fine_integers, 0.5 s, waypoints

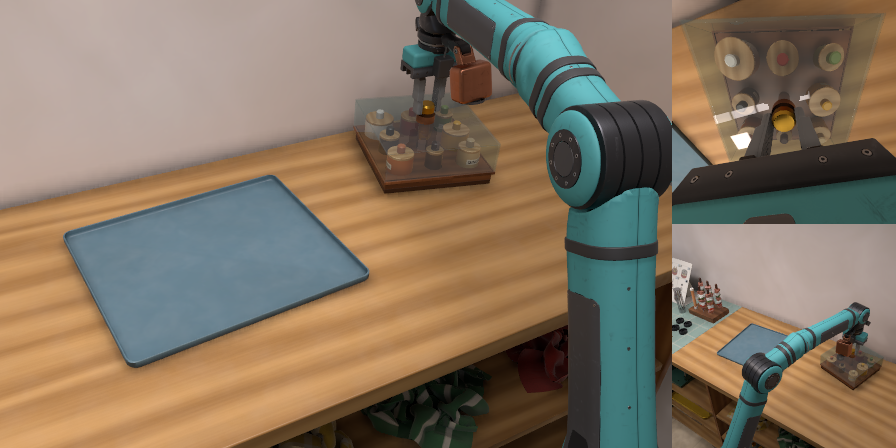R 863 89 125, 0 0 -100, 30 -95 0, 30. Base. Camera -353 460 748, 80 -13 -59, -13 -99 4
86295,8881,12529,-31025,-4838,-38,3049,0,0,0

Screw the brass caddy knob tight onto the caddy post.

86256,8821,12609,-31051,-4810,-40,4249,-11,-7,0
